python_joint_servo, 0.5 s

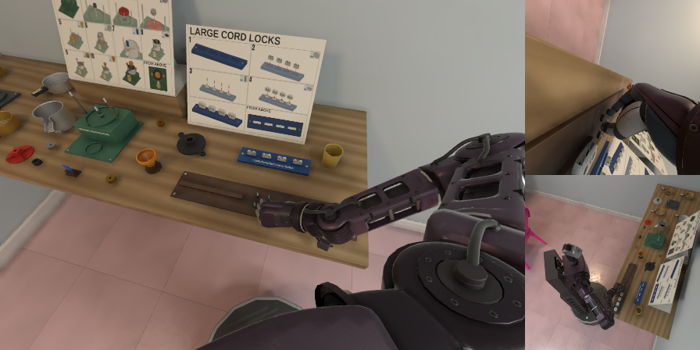R joints 62 70 -119 136 -36 -38 31, 366 -143 22, 79 -7 -61, 9 100 0, 6, tips 13 26 104, 13 53 105, 5 37 62, -8 34 56, -18 33 50. Torso joints 639. Base. Head -22 54. Camera 117 -30 550, 54 -22 -81, -38 -93 0
arm.servo_j([1.079, 1.228, -2.068, 2.381, -0.636, -0.661, 0.542])
arm.gripper.move(0.006)
arm.move_thumb(0.013, 0.026, 0.104)
arm.move_index(0.013, 0.053, 0.105)
arm.move_middle(0.005, 0.037, 0.062)
arm.move_ring(-0.008, 0.034, 0.056)
arm.move_little(-0.018, 0.033, 0.050)
torso.move(0.639)
base.move(0.000, 0.000, 0.000)
head.move(-0.389, 0.951)

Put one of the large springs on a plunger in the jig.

arm.servo_j([1.078, 1.226, -2.067, 2.377, -0.636, -0.661, 0.544])
arm.gripper.move(0.000)
arm.move_thumb(0.013, 0.031, 0.104)
arm.move_index(0.013, 0.049, 0.105)
arm.move_little(-0.017, 0.033, 0.050)
